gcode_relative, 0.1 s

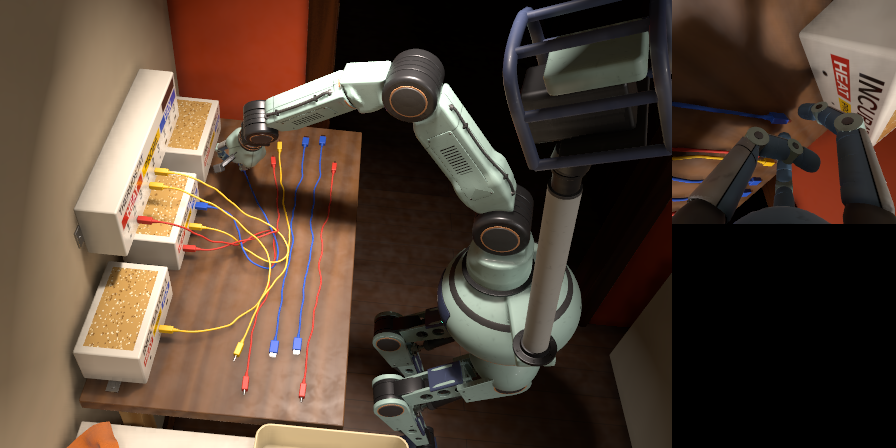R 564 -216 39, 29 -42 -86, 33 -80 50, 39, tips 0 29 103, 23 13 147, -23 13 147. Base. Camera 345 938 1129, -2 -67 -74, -100 -5 7

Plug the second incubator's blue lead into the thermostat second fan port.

G91 G1 X-0.9 Y-0.8 Z1.3 A-0.9 B1.3 C0.0 S38.5
